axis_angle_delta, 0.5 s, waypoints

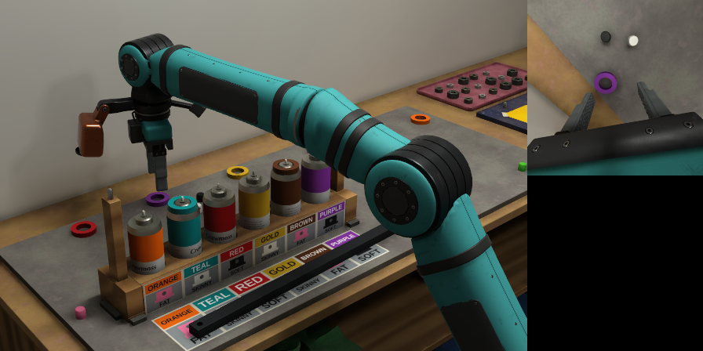R 933 -110 77, 0 0 -100, -78 63 0, 69. Base. Camera 29 897 738, 49 -75 -44, -84 -55 -1

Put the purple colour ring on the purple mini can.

position: 1.5 -1.3 -1.0; rotation: -0.17 -0.11 0.98 1.3
